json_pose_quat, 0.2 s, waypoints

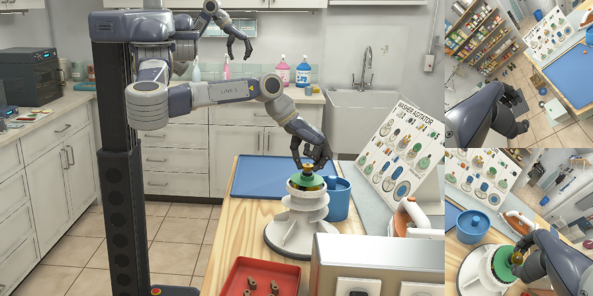R 516 -335 224, 0 0 -100, 100 -4 0, 22, tips 14 29 124, 24 66 125, 6 66 125, -10 41 57, -22 42 51. L 281 421 406, 0 0 -100, -100 0 0, 40, tips 15 -19 124, 21 -74 125, 4 -75 125, -12 -75 122, -27 -77 109. Base. Camera 399 -1359 635, -10 94 -34, 99 10 0
{"right": {"position": [0.516, -0.335, 0.224], "rotation": [0.001, -0.721, -0.693, -0.002], "gripper": 0.022, "thumb": [0.014, 0.029, 0.124], "index": [0.024, 0.066, 0.125], "middle": [0.006, 0.066, 0.125], "ring": [-0.010, 0.041, 0.057], "little": [-0.022, 0.042, 0.051]}, "left": {"position": [0.281, 0.421, 0.406], "rotation": [0.001, -0.707, 0.707, 0.000], "gripper": 0.040, "thumb": [0.015, -0.019, 0.124], "index": [0.021, -0.074, 0.125], "middle": [0.004, -0.075, 0.125], "ring": [-0.012, -0.075, 0.122], "little": [-0.027, -0.077, 0.109]}, "base": [0.000, 0.000, 0.000]}

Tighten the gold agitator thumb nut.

{"right": {"rotation": [0.000, -0.844, -0.537, 0.004], "gripper": 0.007, "thumb": [0.017, 0.043, 0.120], "index": [0.023, 0.058, 0.123], "middle": [0.006, 0.059, 0.122], "ring": [-0.010, 0.042, 0.057], "little": [-0.021, 0.042, 0.051]}, "left": {"rotation": [0.001, -0.707, 0.707, -0.001], "index": [0.021, -0.073, 0.125], "little": [-0.027, -0.078, 0.109]}}
